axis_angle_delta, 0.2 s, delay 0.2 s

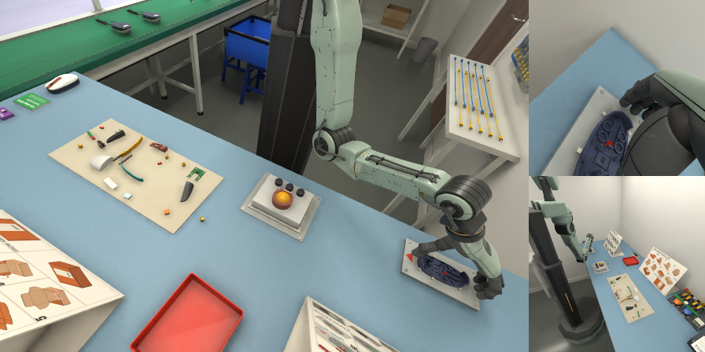R 520 379 39, 5 -3 -100, 43 90 0, 115, tips 20 -20 143, 27 132 145, 5 133 146, -16 133 142. Base. Camera 766 -152 621, -64 6 -76, -4 99 11

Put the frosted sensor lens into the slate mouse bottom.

position: 0.0 -0.1 2.1; rotation: -0.99 0.14 -0.03 0.4; thumb: 0.0 -0.1 0.0; index: 0.0 0.0 0.0; middle: 0.0 -0.1 0.0; ring: 0.0 0.0 0.0
base: 0.0 0.0 0.0
